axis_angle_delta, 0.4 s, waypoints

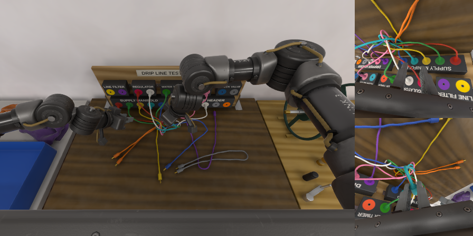R 481 36 208, 25 30 -92, -77 63 0, 14. L 520 221 174, 58 -32 -75, 48 88 0, 28. Base. Head 0 54. Camera 123 0 724, 58 0 -81, 0 -100 0

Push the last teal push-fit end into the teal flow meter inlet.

right position: 2.7 -2.2 0.5; rotation: 0.01 -0.05 -1.00 27.7; gripper: 0.0
left position: 0.0 0.0 0.0
base: 0.0 0.0 0.0
